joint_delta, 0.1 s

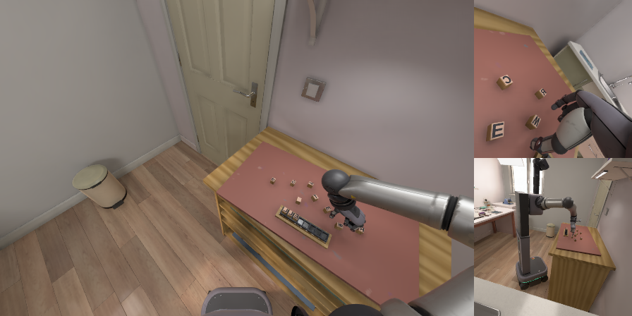R joints 131 68 25 117 82 96 -15, 345 -362 926, 0 0 -100, -55 -83 0, 39, tips 13 4 104, 13 74 105, 6 36 62, -8 34 55. Torso joints 817. Base. Head 0 48. Camera 129 -3 1488, 67 0 -74, 0 -100 0

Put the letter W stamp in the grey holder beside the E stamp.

R514520482517449497458499t500500500i500500500m500500500r500500499 B500500500
